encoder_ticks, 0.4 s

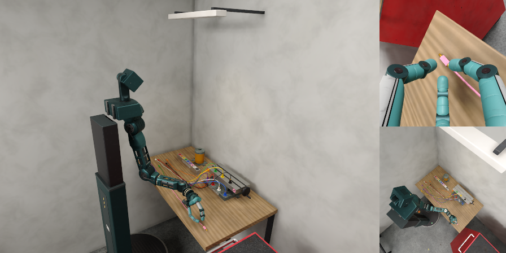R joints 61 6 83 -91 -37 -89, 215 -511 899, -10 -76 -64, 9 64 -76, 23, tips 0 -19 153, 17 10 152, -17 10 152. Torso joints 734. Base. Camera -559 -1319 1940, 59 71 -37, 77 -64 2
2737,2121,2987,1012,1626,1041,23,0,-19,153,17,10,152,-17,10,152,734,0,0,2048

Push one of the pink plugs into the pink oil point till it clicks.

2764,2188,2835,891,1643,1188,22,0,-19,153,18,10,153,-17,10,152,734,0,0,2048
